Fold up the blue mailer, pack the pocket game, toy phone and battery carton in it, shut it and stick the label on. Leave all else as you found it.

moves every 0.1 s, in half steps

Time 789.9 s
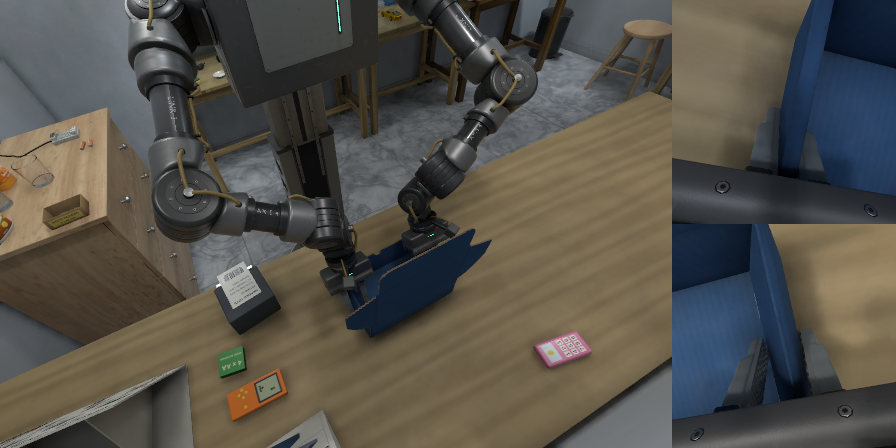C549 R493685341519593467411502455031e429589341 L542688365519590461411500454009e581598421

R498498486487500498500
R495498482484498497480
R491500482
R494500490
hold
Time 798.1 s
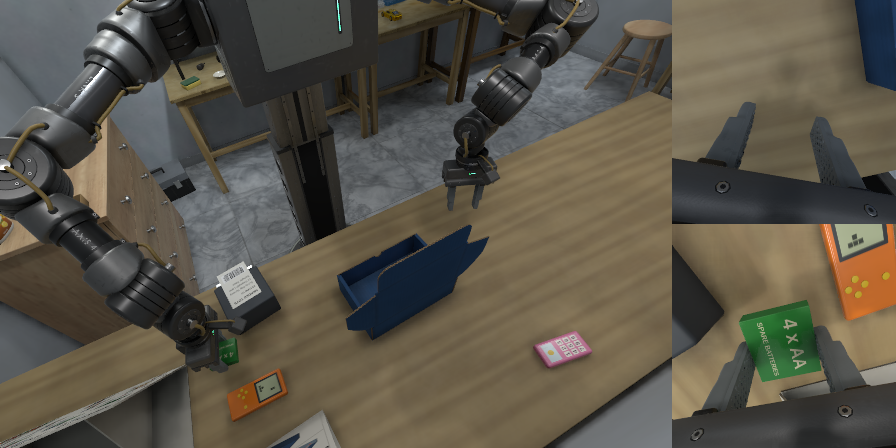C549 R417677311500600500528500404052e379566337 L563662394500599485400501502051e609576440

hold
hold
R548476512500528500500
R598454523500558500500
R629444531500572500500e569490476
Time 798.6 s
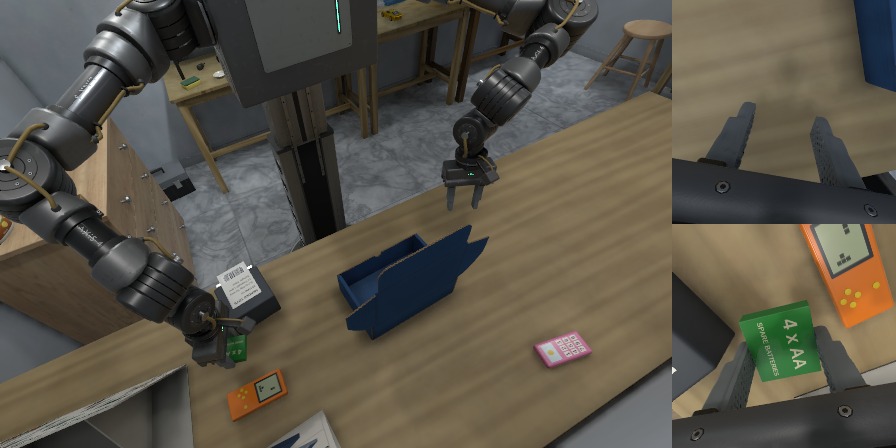C549 R426673313500600500509500400052e383566336 L563661394501599485400501502051e609575440

R633450538500570500500
R636458546500566500500
R631466555502562501500
R630476563503556499500
R627484568501550498500e610514498
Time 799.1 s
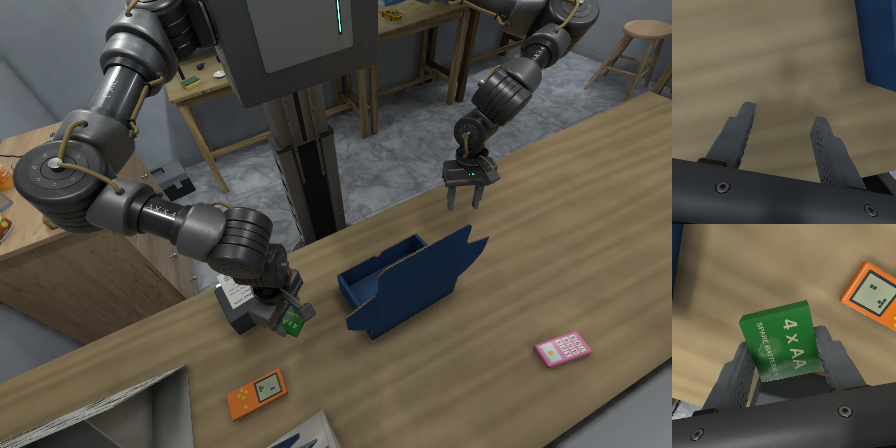C549 R459663325500600500454500411052e405567332 L563662394500599485400501502051e609576440

R626490574500544500500e619500502
R625494576500540500500e626498510
R624498578500538500500e626508521
R624498580500538500500e625516531
R624498580501536498500e622520541
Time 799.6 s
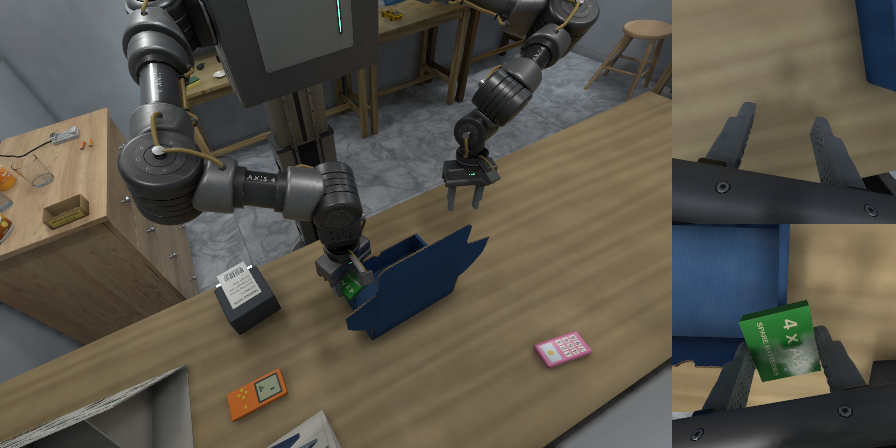C549 R491661345500600500426500433052e437569335 L563662394500599485400501502051e609576440

R620502578501536498500e620522551
R601522567498530499500e600530555
R578546551498522499500e579536554
R542572527501512498500
R514588507
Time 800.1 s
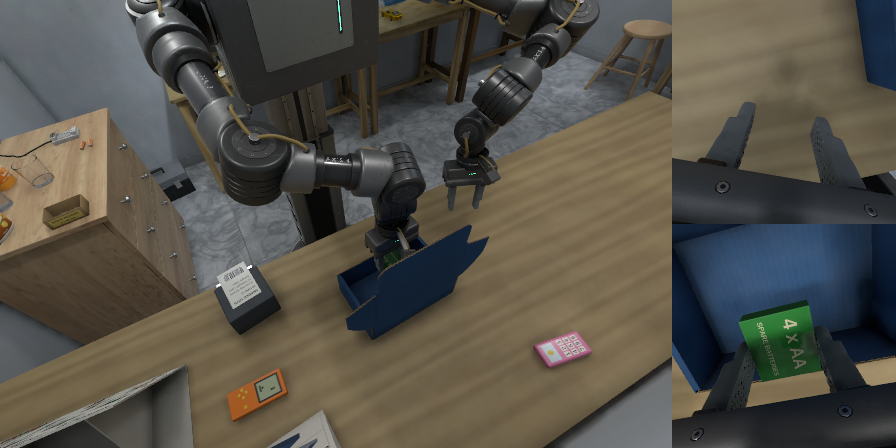C549 R515670360500600501412500452052e460577349 L563662394500599485400501502051e609576440

R497596496
R495592497498500499500
R496568498
R498538499498500499510
R497514496
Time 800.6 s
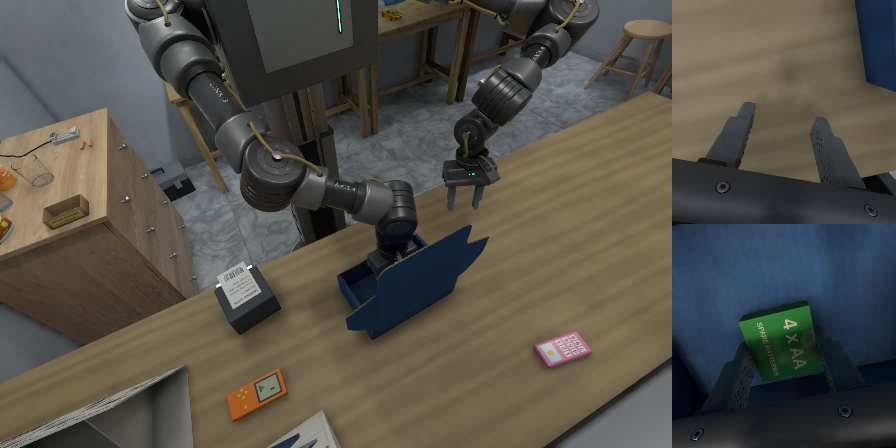C549 R515689360500600501412500453052e462589356 L563662394500599485400501502051e609576440

hold
hold
hold
R500500500
hold
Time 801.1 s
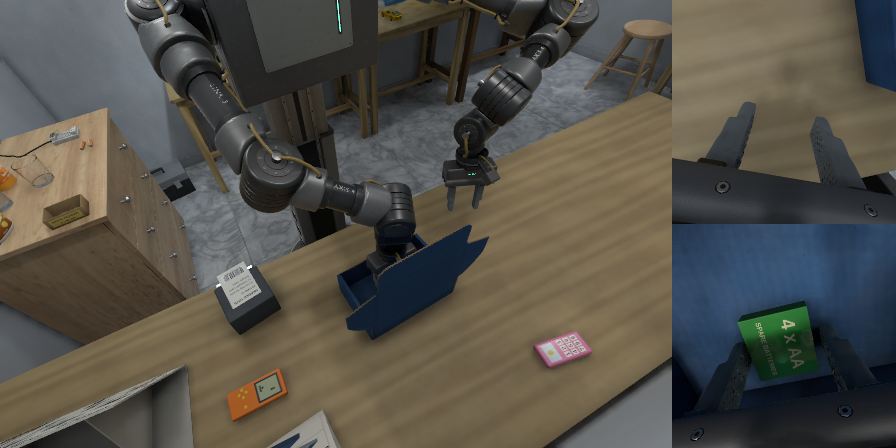C549 R514689360500600500412500453062e462589356 L563662394500599485400501502051e609576440

hold
hold
hold
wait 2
R499500502
hold
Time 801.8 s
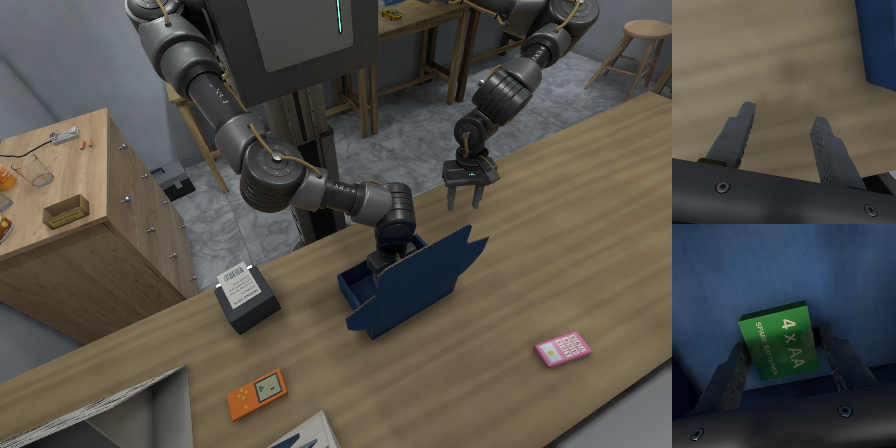C549 R514689360500600500412500453062e462589356 L563662394500599485400501502051e609576440

hold
hold
R500444500500500500503
R500390500
R495364496500496500500
R482378491500490500500e483410452
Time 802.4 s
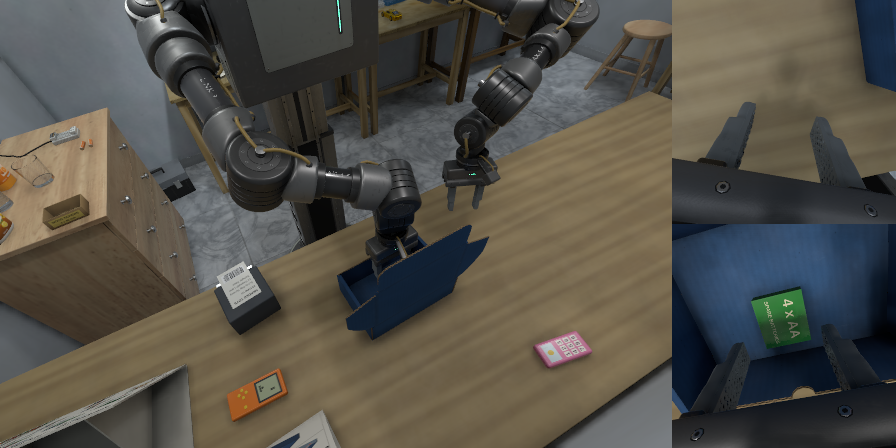C549 R514672360501600500412501452065e459581349 L563662394500599485400501502051e609576440

R443418470499472502500e454418444
R400466449501454503505
R377496438502442501500
R374500435502440501500
R376504431500440500500e385474462
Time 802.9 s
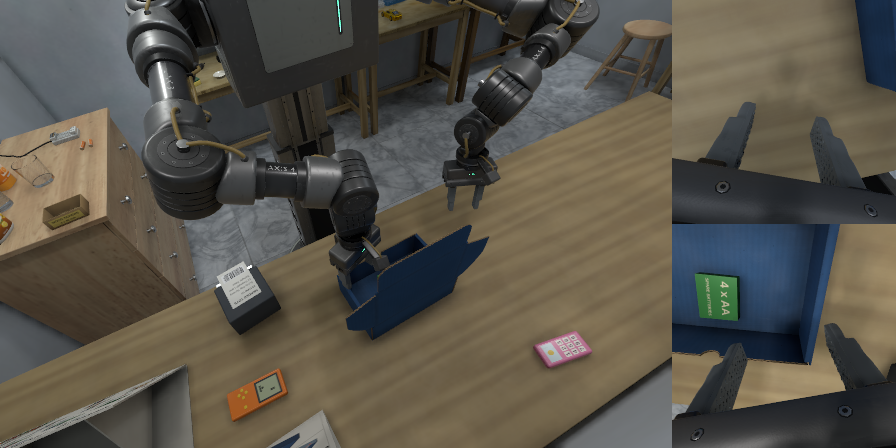C549 R491662348500600500437500422070e437568335 L563662394500599485400501502051e609576440

R381504429500442500504
R389506426500444500500
R392510421501446503500
R396514412499448502500e419482494
R398516404500450500506e426480497
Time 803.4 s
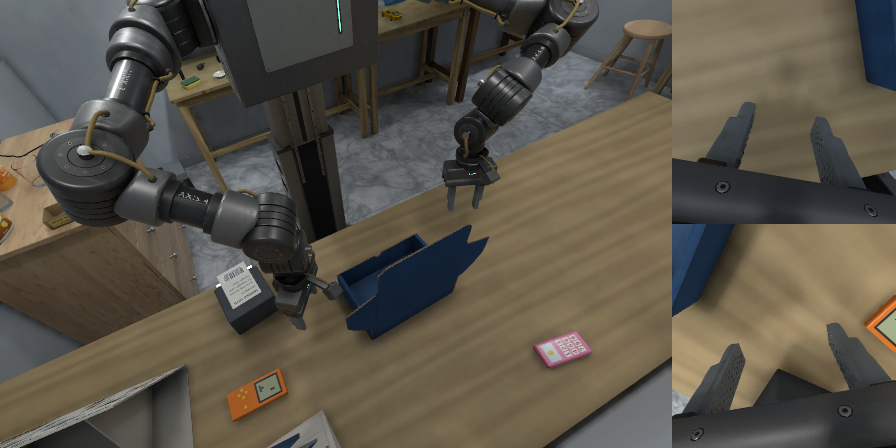C549 R463664328500600500481500402074e411563331 L563662394500599485400501502051e609576440

R405518403500452500500e442486501
R407518399500452500500e454492502
R410520401498452499500e465496503
R408522400498454499500e482500500
R408520400497454501500e493510501
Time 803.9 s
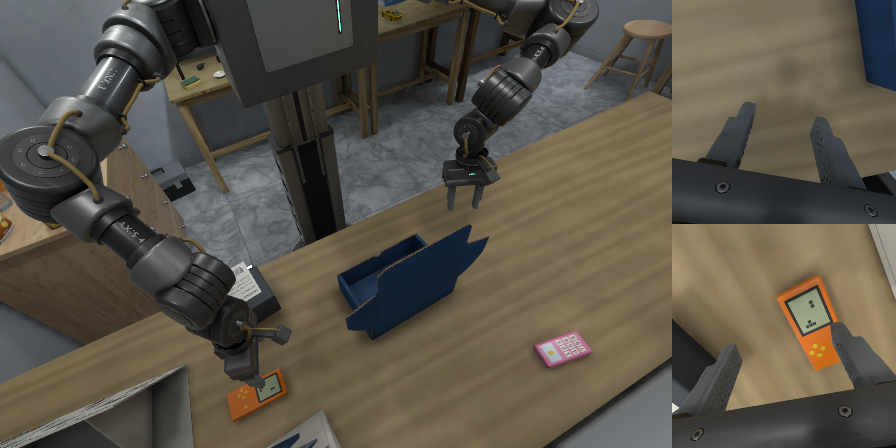C549 R439670303500600501523501403080e400561331 L563662394500599485400501502051e609576440

R416518404497456501500e503524504
R445512440499470502500e507522503
R480504477
hold
hold
